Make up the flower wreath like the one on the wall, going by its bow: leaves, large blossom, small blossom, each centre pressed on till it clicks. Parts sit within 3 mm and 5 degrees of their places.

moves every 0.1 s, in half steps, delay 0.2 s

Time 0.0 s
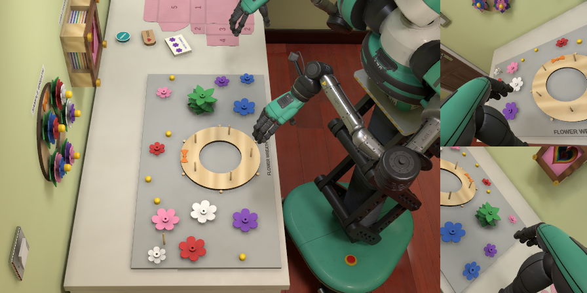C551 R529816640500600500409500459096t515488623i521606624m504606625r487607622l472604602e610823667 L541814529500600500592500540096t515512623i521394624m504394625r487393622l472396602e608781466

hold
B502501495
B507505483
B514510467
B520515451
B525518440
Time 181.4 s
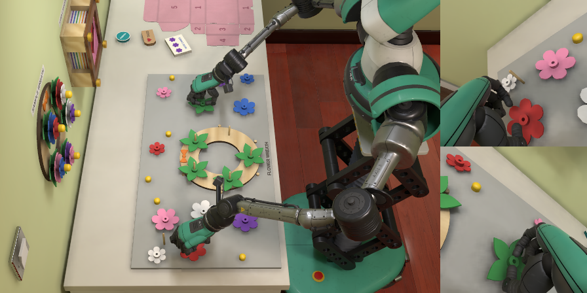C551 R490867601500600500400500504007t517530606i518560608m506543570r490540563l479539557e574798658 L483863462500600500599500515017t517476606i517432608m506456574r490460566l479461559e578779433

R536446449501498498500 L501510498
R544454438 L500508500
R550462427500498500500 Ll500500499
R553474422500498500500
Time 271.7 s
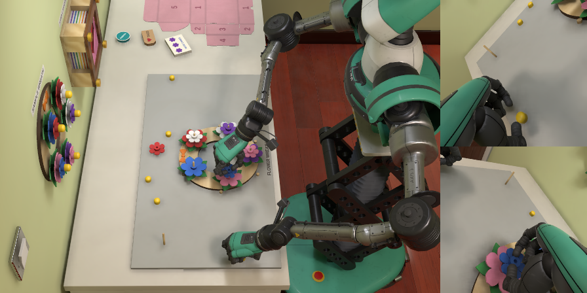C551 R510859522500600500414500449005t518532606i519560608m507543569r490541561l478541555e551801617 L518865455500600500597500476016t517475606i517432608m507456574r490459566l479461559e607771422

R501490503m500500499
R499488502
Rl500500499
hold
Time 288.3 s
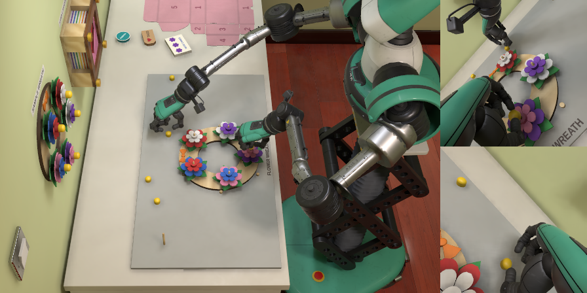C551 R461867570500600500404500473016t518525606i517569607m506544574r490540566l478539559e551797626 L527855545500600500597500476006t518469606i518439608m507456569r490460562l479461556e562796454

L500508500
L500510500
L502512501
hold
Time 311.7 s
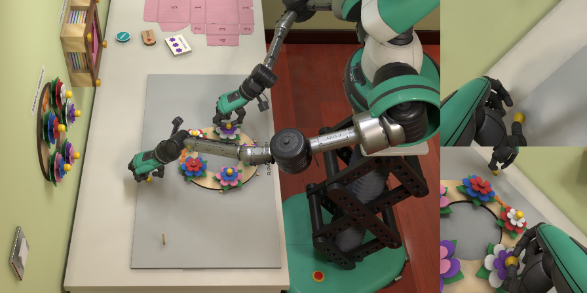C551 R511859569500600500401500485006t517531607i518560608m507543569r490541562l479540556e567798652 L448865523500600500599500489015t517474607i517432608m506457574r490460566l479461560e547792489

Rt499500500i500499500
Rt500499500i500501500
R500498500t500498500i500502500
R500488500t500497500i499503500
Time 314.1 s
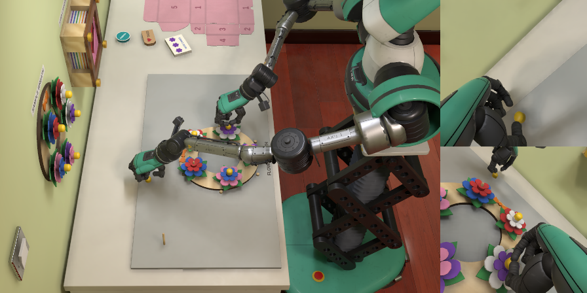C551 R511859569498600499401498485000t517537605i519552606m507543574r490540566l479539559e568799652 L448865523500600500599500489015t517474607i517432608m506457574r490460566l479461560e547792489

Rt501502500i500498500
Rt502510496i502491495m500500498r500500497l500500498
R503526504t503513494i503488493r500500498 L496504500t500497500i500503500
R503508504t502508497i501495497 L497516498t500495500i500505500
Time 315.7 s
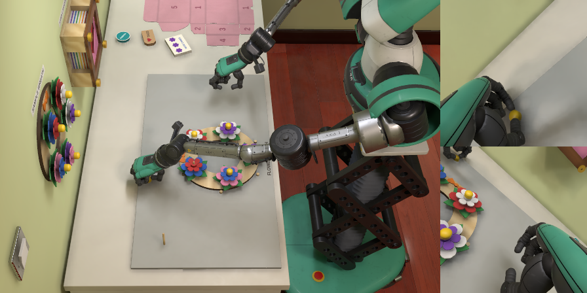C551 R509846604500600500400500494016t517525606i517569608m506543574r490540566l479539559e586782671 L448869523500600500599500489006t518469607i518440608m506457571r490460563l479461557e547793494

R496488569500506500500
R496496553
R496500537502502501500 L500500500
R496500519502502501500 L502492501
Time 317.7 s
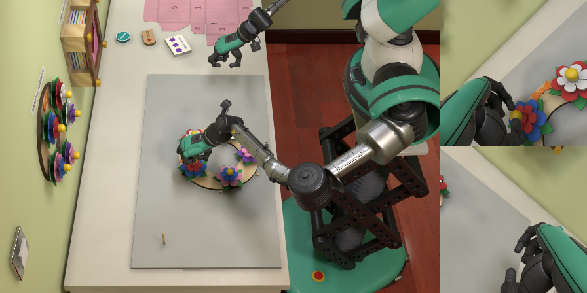C551 R508844621500600500400500499016t517525606i517569608m506543574r490540566l479539559e596775676 L483854531500600500599500489006t518469607i519440609m506457569r490459562l479461556e556789459

L500502500
L497506501
L497508501
L500508500
L502510501
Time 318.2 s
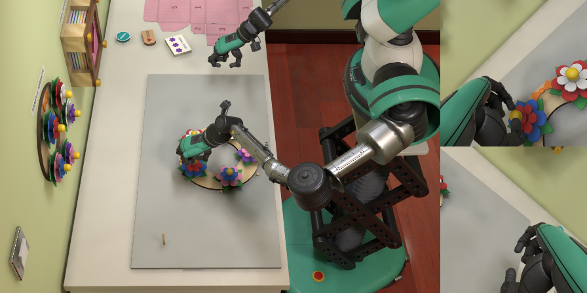C551 R508844621500600500400500499016t517525606i517569608m506543574r490540566l479539559e596775676 L483855531500600500599500489006t518469607i519440609m506457569r490459562l479461556e555789459

L500512500
L500508500
hold
hold
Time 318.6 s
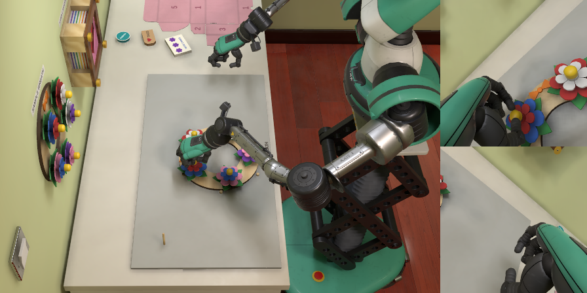C551 R508844621500600500400500499016t517525606i517569608m506543574r490540566l479539559e596775676 L483857531500600500599500488006t518469607i519440609m506457569r490459562l479461556e556790460

L501502498t499499499r500500499
Lt500499500i500501500r500500499
L501500498t500501500i500499500r500500501
L500498500t500502500i500498500r500500501
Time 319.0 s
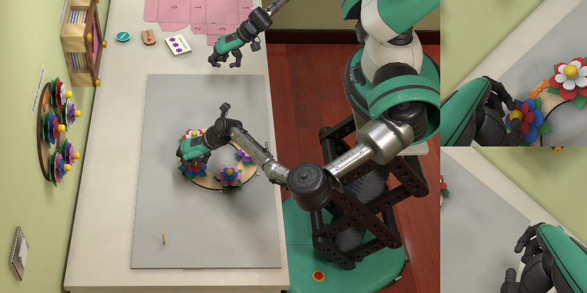C551 R508844621500600500400500499016t517525606i517569608m506543574r490540566l479539559e596775676 L483858531500600500599500488006t518469607i519440609m506457569r490459562l479461556e556790460

L500490500t500503500i500497500
L502482501i500496500m500500501
L502484501t500500499i499497500m500500503r500500502l500500502
Li499498499m500500504
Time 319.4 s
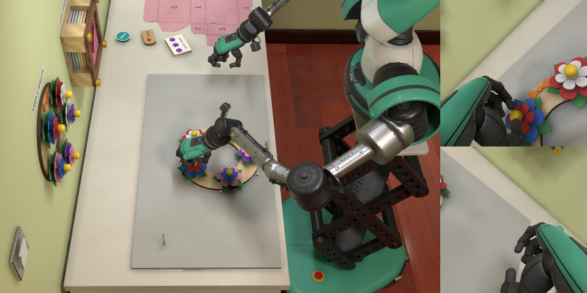C551 R508844621500600500400500499016t517525606i517569608m506543574r490540566l479539559e596775676 L483856531500600500599500489009t518471607i519438609m506457569r490459563l479461556e556789459

Li499500499r500500502
Lm500500502r500500502l500500502
hold
hold
L500500500t500495500i501505500l501500500
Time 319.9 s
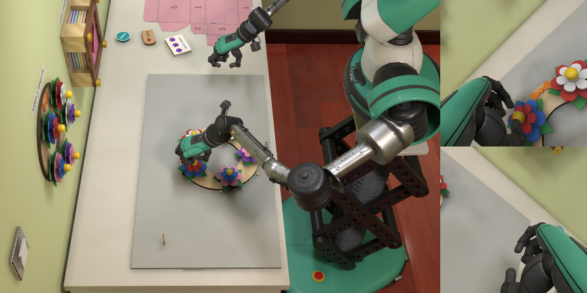C551 R508844621500600500400500499016t517525606i517569608m506543574r490540566l479539559e596775676 L483855531500600500599500488010t518471606i518435608m506457574r490459566l478461560e556789459

L500502500
L500504500i501505500
Li500505500
L500502500i500505500
L500504500t499499500i500505500
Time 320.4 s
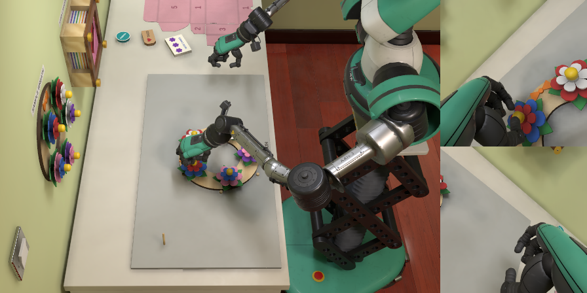C551 R508844621500600500400500499016t517525606i517569608m506543574r490540566l479539559e596775676 L483856531500600500599500488003t518466606i519440608m506457574r490459566l479461560e556789459

L501508498t500497500i501505500
L501512498t500497500i501505499
L503516499t500496500e499500502
L503522499500500500500
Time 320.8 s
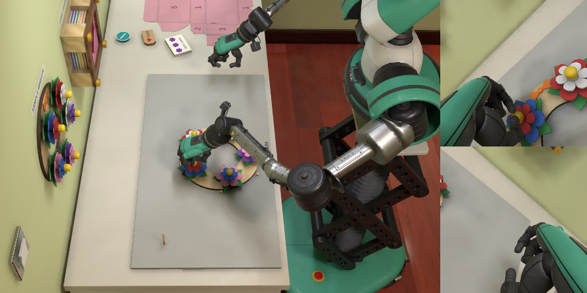C551 R508844621500600500400500499016t517525606i517569608m506543574r490540566l479539559e596775676 L483856531500600500599500488000t518465606i519446608m506457574r490459566l479461559e556790459

L502526497
L502530497t500499502
hold
hold
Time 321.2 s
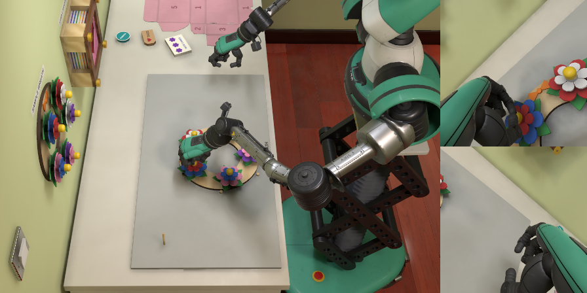C551 R509844621500600500400500499016t517525606i517569608m506543574r490540566l479539559e596775676 L483857532499600501599501488000t517461604i520449606m506457574r490459566l479461559e555790460

Lt500504502i499498502
Lt501496499i500505498m500500499r500500499l500500499
L503526495t501493497i501508496m500500498r500500498l500500498
L503508495t501499502i500499501
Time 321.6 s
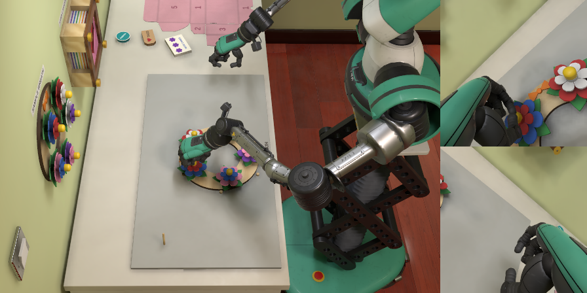C551 R509844621500600500400500499016t517525606i517569608m506543574r490540566l479539559e596775676 L483857532499600501599501488000t517461603i520449605m506457574r490459566l479461559e555790460

L504490493t499513506i497484505m500500501r500501500l501500500
L508480482t497524507i496474506r500500502l500500502
L515472469t497523505i495474504r500500502
L525470452500498500500t499514502l500500501
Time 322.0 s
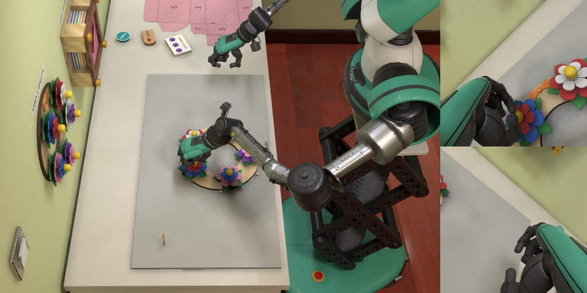C551 R508844621500600500400500499016t517525606i517569608m506543574r490540566l479539559e596775676 L483856530500600500599500488010t517471608i518436609m506457573r490460565l479461559e556789458

L532470435500496500500t500507500e536476444
L535472421500494500500i500498500e547472437
L539472414501494498500e555470435
L542472413501494498500
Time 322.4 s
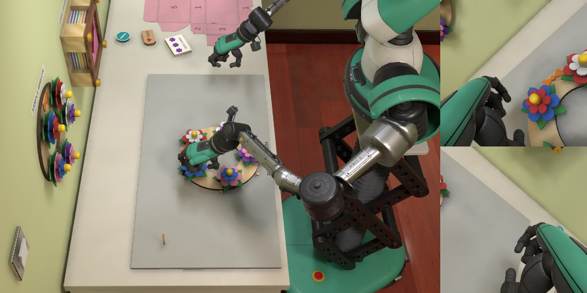C551 R508844621500600500400500499016t517525606i517569608m506543574r490540566l479539559e596775676 L489849517499600500600501491033t515486610i515420610m506457574r490459566l479461560e564784446

L543472412501494498500
L541472411500494500500
L541474411498494499500
L543476412
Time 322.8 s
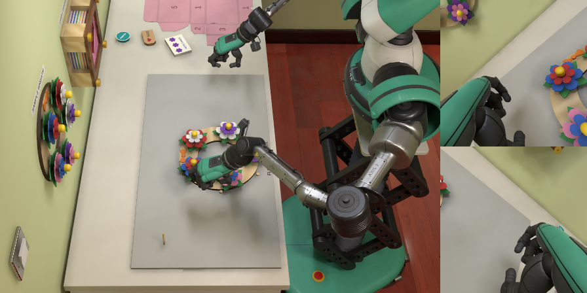C551 R508844621500600500400500499016t517525606i517569608m506543574r490540566l479539559e596775676 L498843498499600501600501496034t515487610i515420611m506457574r490459566l479461560e578779433

L543478412501496498500
L538482420501494498500
L531486432
L523492451498496499500
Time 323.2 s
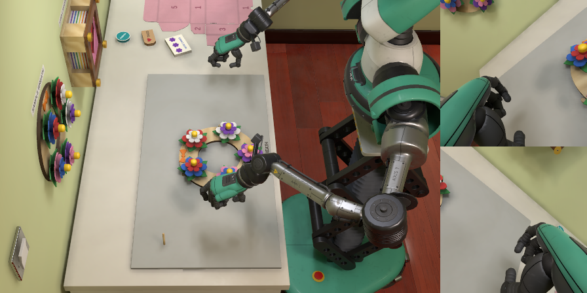C551 R508844621500600500400500499016t517525606i517569608m506543574r490540566l479539559e596775676 L507839479500600501600500499034t515487610i515420611m506457574r490459566l479461560e595772425

L515498465
L508502482
hold
L500500500
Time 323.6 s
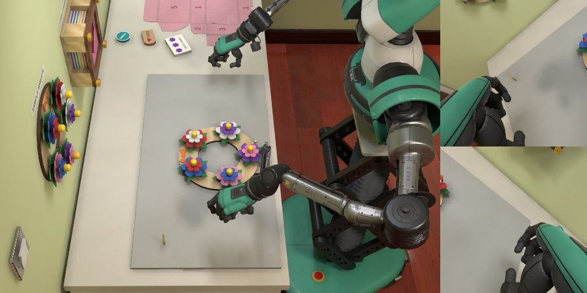C551 R508844621500600500400500499016t517525606i517569608m506543574r490540566l479539559e596775676 L510838471500600500600500501034t515487610i515420611m506457574r490459566l479461560e603770423

hold
hold
hold
hold
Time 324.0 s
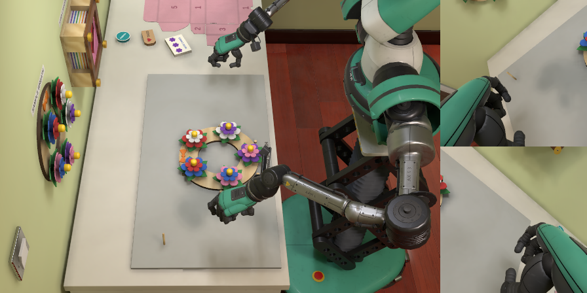C551 R508844621500600500400500499016t517525606i517569608m506543574r490540566l479539559e596775676 L510838471500600500600500501034t515487610i515420611m506457574r490459566l479461560e603770423

hold
hold
hold
hold
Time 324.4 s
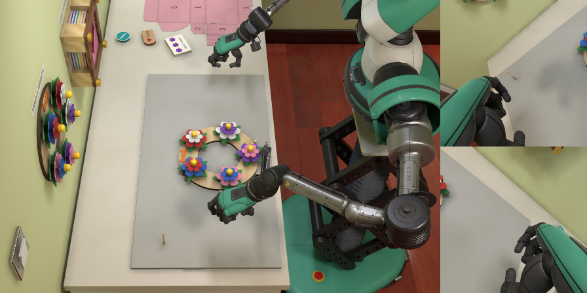C551 R508844621500600500400500499016t517525606i517569608m506543574r490540566l479539559e596775676 L510838471500600500600500501034t515487610i515420611m506457574r490459566l479461560e602770423

done
